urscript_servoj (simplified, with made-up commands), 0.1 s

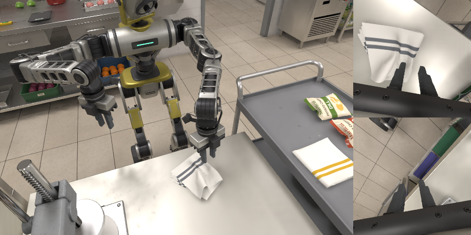R joints 105 50 -91 101 -79 98 -89, 441 -227 958, 0 0 -100, 64 77 0, 28. L joints 87 0 -81 30 77 -88 -134, 628 84 858, 10 2 -100, -28 96 0, 28. Torso joints 316. Camera 1062 -130 1498, -71 18 -68, 30 95 -6
right: servoj([1.8241, 0.8770, -1.5835, 1.7619, -1.3728, 1.7159, -1.5472])
right: rq_move(189)
left: servoj([1.5218, -0.0009, -1.4103, 0.5158, 1.3391, -1.5349, -2.3443])
left: rq_move(189)
set_torso([0.316])

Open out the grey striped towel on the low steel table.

left: servoj([1.5304, -0.0147, -1.3727, 0.4996, 1.3383, -1.5527, -2.0951])
